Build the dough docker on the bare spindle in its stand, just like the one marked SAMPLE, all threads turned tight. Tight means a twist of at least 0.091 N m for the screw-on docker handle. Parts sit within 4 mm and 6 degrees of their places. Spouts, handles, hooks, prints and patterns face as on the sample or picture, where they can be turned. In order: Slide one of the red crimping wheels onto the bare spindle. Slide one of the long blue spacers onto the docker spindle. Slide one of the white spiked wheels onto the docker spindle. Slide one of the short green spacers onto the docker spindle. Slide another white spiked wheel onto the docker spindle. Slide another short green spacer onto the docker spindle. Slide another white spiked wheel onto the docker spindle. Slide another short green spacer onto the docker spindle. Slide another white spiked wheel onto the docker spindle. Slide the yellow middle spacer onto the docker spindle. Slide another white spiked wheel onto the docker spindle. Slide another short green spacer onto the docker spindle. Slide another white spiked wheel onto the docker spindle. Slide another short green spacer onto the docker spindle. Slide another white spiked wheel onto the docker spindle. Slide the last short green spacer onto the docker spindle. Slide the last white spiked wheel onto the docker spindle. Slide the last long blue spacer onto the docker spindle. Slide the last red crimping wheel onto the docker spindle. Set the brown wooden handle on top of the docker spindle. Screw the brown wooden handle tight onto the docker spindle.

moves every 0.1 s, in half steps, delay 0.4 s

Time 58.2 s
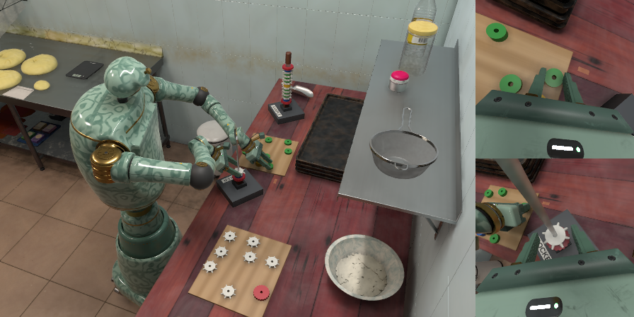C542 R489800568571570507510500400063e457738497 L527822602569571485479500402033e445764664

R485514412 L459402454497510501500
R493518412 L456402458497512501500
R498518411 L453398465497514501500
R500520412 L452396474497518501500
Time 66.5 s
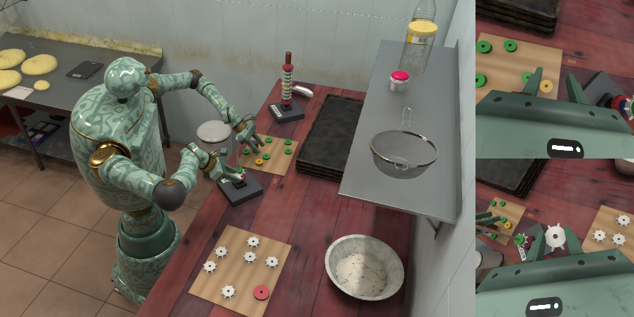C542 R488771532570570517521504402038e441712454 L519803609565571472461499408046e439750680

R503456590503506499500 L576536548503488499500
R512474584503504499500 L567544544503488499500
R518492566 L549548531501492498500
R517504549 L531548519500494500500
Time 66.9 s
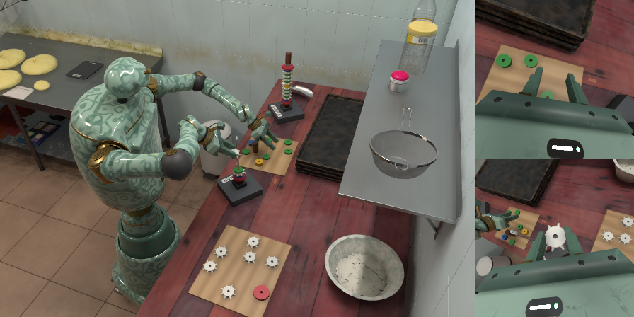C542 R487754548571569514514505401038e447697471 L537807620567571478470499405046e444751675

R511512527501500498500 L514538507
R504512508 L504526501
R498508499 L498514499501500498500
hold
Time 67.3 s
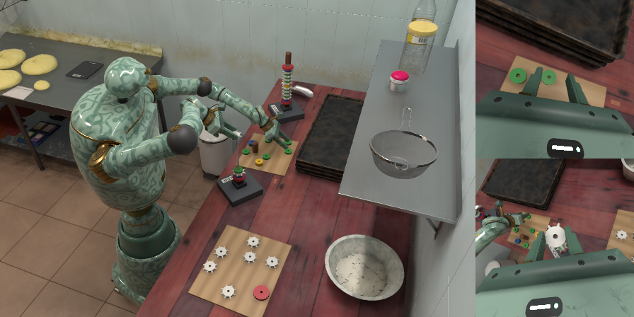C542 R489747565572569512510507401038e450691489 L551816629569571484477500403046e450754666

hold
hold
hold
R498504499 L501502498
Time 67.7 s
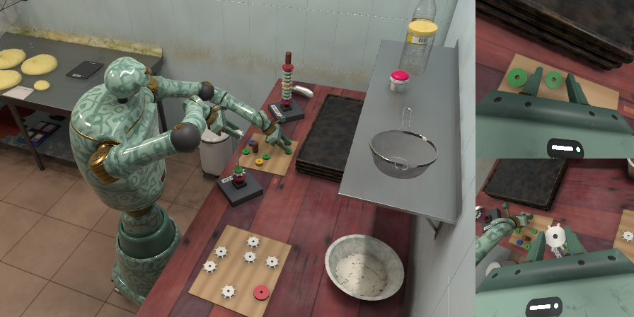C542 R491750568572568512510507401038e451693493 L553822630569571485479500402046e451756662

R497508501 L501504498
R499510502 L499508497
R500510500 L498510499
R499510497 L498510499
R498512496 L500510500
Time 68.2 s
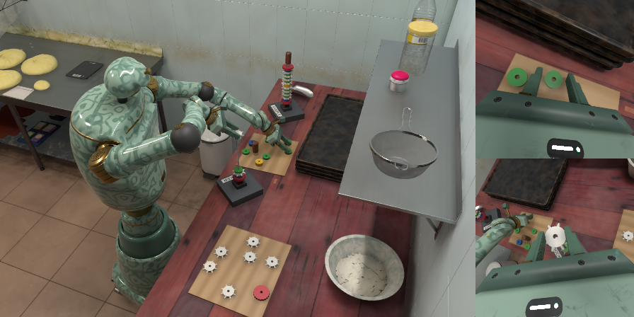C542 R491750568572568512510507401038e451693493 L553822630569571485479500402046e452757661

R498512496
R497510498
R497510498
R498510499
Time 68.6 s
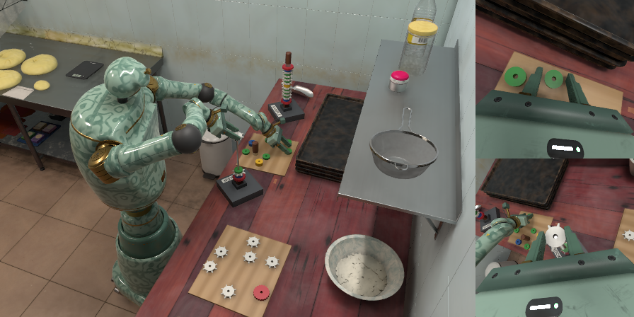C542 R491753568572568512510507401038e452695493 L553825630569571485479500402046e452758660

R498508499
R499504502
hold
hold
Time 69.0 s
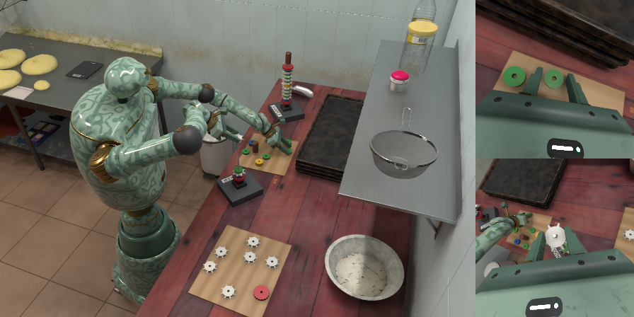C542 R490755568572568512510507401038e453696493 L553825630569571485479500402046e452758660

hold
R500512500494500501500 L498500499500500500484
R499528502491500503500
R499554504489500502500
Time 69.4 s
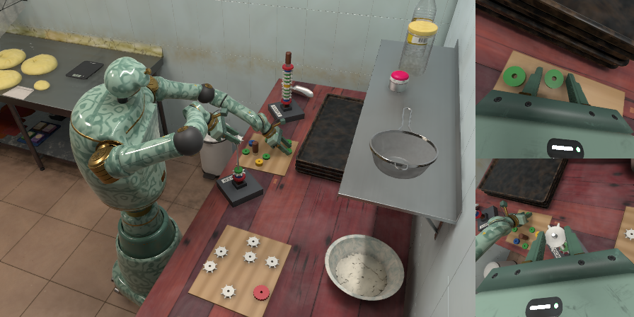C542 R491756568572568512510507401038e453696493 L553825630569571485479500402046e452758660

R499574504492500502500
R499594502494500501500 L500500500500500500494
R498604499
R498602499
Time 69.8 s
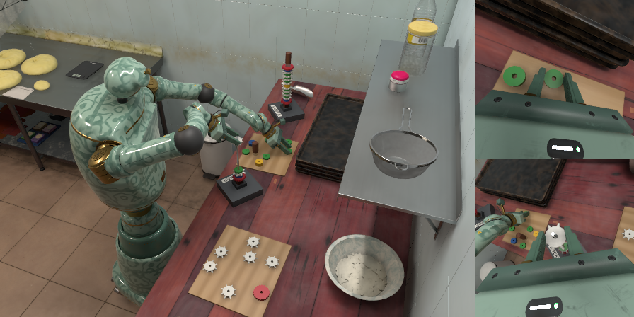C542 R491759568571569510510504401038e453697495 L553825630569571485479500402036e452758660

R497594501
R499576502
R497558501
R498536499
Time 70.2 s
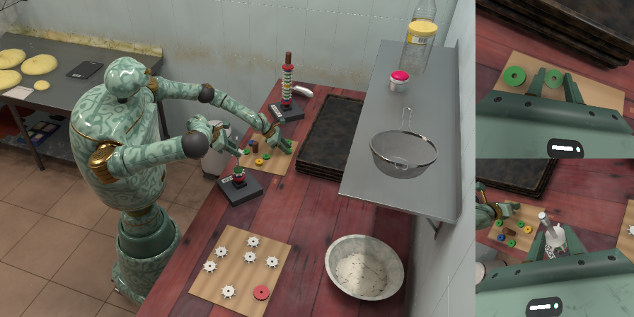C542 R491777568571570506510499400038e457708501 L553825630569571485479500402036e452758660

R498520499
R500508500
R500502500502500501525
hold
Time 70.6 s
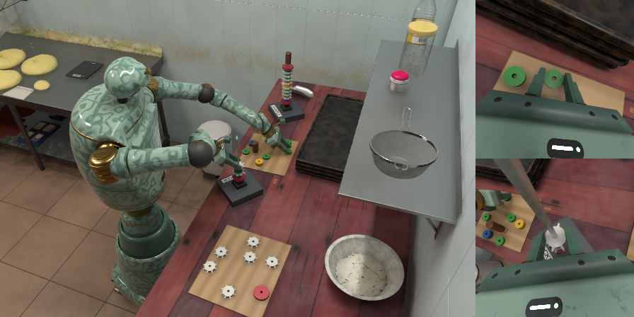C542 R491794568571570506510499400038e459720503 L553825630569571485479500402036e452758660

hold
hold
hold
hold
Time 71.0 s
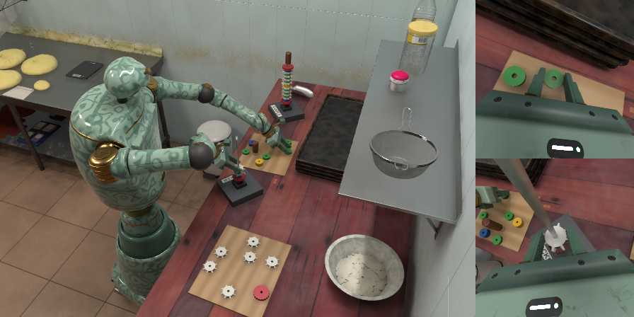C542 R491797568571570507510499400059e459722504 L553825630569571485479500402036e452758660

R486488495 L498482499
R473476486 L497460498
R461472465500498500500 L488430492500502500500
R455478442 L478414482498504499500
R465492417 L466406472497508501500
R482506403 L454406461497510501500
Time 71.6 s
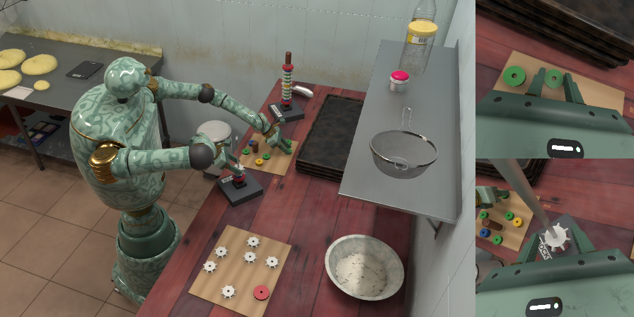C542 R489796568570571507510500400063e459720502 L553823630569571485479500402036e451757662

R505516394 L444410454497512501500
R520520394500502500500 L438414450497514501500
R532522398498504499500 L433416446497514501500
R540520404498506499500e462526403 L431420445497514501500
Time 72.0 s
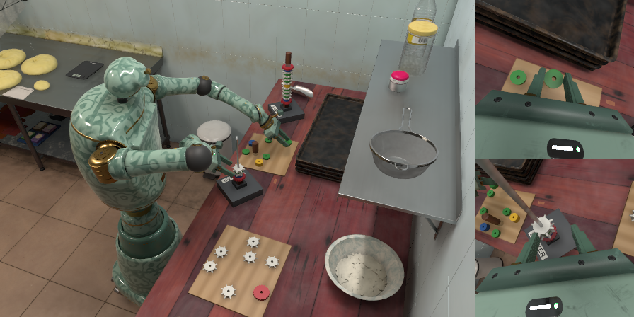C542 R482792558570571508511500401063e458716494 L549808627569570483476499403036e449751669

R544520404500506500500e453538399 L434420445496514502500
R547522401500506500500e447536405 L434420445496514502500
R550522403e445534418 L432420443497514501500
R549520405500504500500e446530431 L431420445497514501500
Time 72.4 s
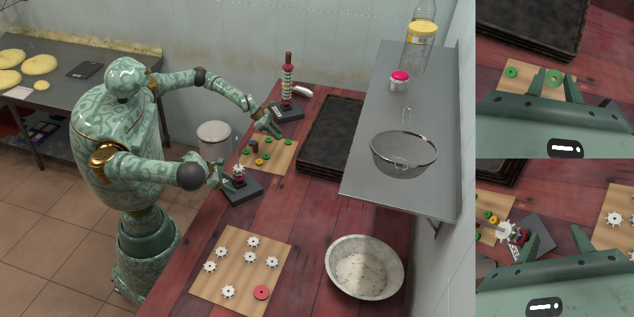C542 R486796534571570506509500400063e451719468 L534788616567570475467498406036e443742678

R548522406500506500500 L431422445497514501500
R550520406e457516456 L431422442496514502500
R550522406498504499500e462520464 L430424439496514502500
R549522405500506500500 L428428436497516501500
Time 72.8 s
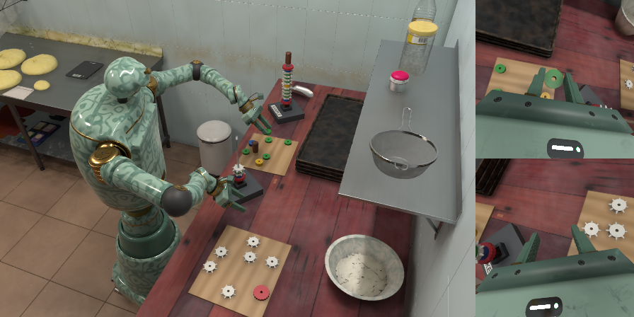C542 R494801516571571504506500400063e442724454 L522774606565569468459496409036e442737681

R548524406500506500500 L427434430497516501500
R548528409 L431442428499514502500
R544538416500504500500 L441456423499512502500
R539546422500504500500 L454472422499510502500
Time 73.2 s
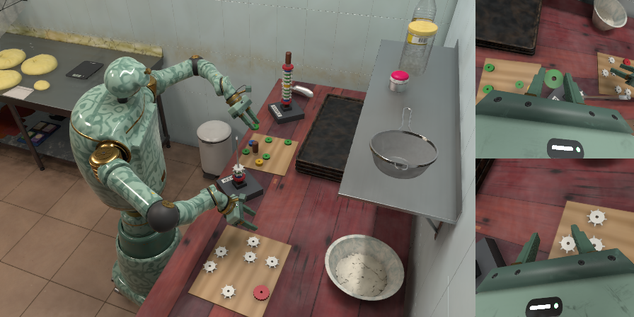C542 R505805496571571502503500400063e433728444 L508759595561569461451494413036e443731681

R530550443500504500500 L472492432497506501500
R519548465 L486502449
R507540486 L495510472
R501528496 L497512491
